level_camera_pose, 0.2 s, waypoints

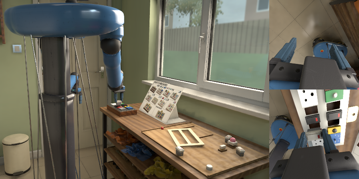R -126 439 1822, 0 100 0, 86 0 50, 44. L -506 472 1875, 0 100 0, 94 0 -34, 94. Base. Camera 548, 0 18 98, 100 -2 0
R469610705500600500586500550044 L374618719500600500594500466094 B500500500

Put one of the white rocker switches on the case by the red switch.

R468612706500600500586500551034
